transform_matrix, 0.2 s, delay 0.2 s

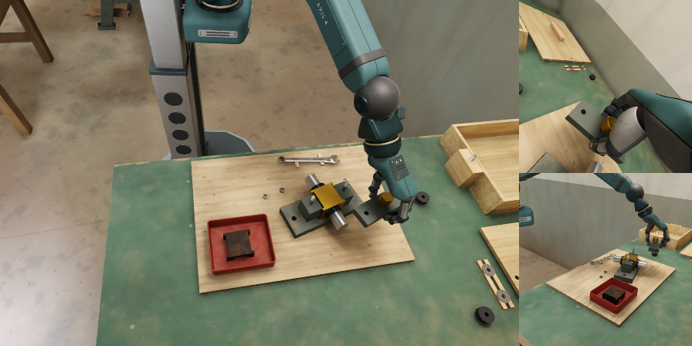R 424 -645 143, 0 -1 -100, 48 -87 1, 38, tips 15 20 124, 21 73 125, 4 73 125. Base. Camera 114 -972 725, 7 57 -82, 100 -3 7
matrix: 0.875 0.485 -0.004 0.424 0.485 -0.875 -0.011 -0.645 -0.009 0.008 -1.000 0.143; gripper: 0.038; thumb: 0.015 0.020 0.124; index: 0.021 0.073 0.125; middle: 0.004 0.073 0.125
base: 0.000 0.000 0.000

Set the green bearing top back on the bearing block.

matrix: 0.903 0.429 -0.017 0.347 0.429 -0.903 -0.004 -0.599 -0.017 -0.003 -1.000 0.153; gripper: 0.023; thumb: 0.017 0.045 0.117; index: 0.020 0.056 0.121; middle: 0.005 0.062 0.122
